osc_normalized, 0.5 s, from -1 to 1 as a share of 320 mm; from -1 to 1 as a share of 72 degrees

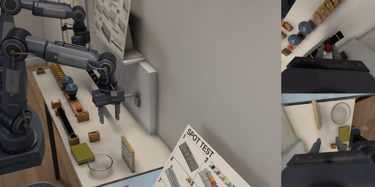R 392 -406 180, -1 0 -100, -100 -1 1, 50. L 459 231 181, 1 0 -100, 70 71 1, 24. Base. Camera 32 -1609 954, 33 82 -47, 92 -38 -2

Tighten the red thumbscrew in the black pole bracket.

[0.000, 0.000, 0.000, 0.000, 0.000, 0.000, 0.08, 0.000, -0.003, 0.002, 0.016, 0.002, -0.701, 0.36, 0.000, 0.000, 0.000]
